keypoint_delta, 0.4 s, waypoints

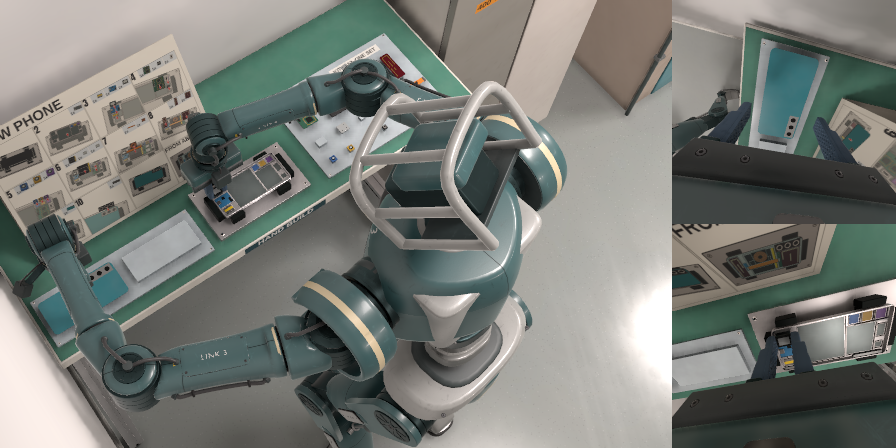R -179 1681 902, 1 100 1, 81 -1 59, 20. L -423 1648 678, 0 100 0, -59 0 80, 88. Base. Camera 1725, 3 90 44, 100 -4 0

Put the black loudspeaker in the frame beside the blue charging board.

R499502501504499503497499498 L500500500
